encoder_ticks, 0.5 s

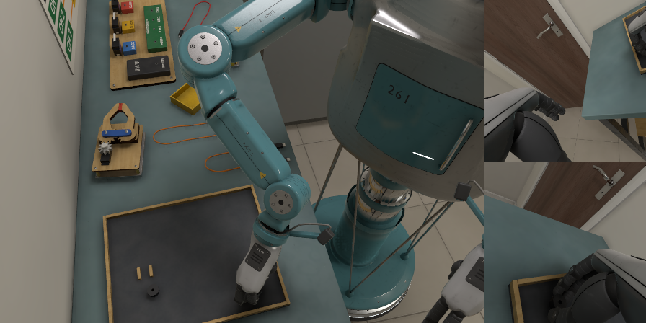R joints 86 24 -111 98 36 -64 95, 518 -76 22, 0 0 -100, 100 2 0, 16, tips 15 29 125, 24 60 126, 7 60 125. L joints 30 36 -29 143 25 -111 49, 393 194 150, 0 0 -100, -100 0 0, 96, tips 15 12 123, 21 -106 124, 4 -106 125. Torso joints 344. Base. Camera 742 67 814, -46 -36 -81, -62 79 0
3025,2316,780,3158,2455,1322,3130,16,15,29,125,24,60,126,7,60,125,2394,2453,1713,3674,2330,788,2605,96,15,12,123,21,-106,124,4,-106,125,344,0,0,2048

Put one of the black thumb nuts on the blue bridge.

3032,2319,785,3168,2463,1315,3126,1,16,39,122,23,53,124,7,58,124,2394,2453,1713,3674,2330,788,2605,96,15,12,123,21,-106,124,4,-106,125,344,0,0,2048
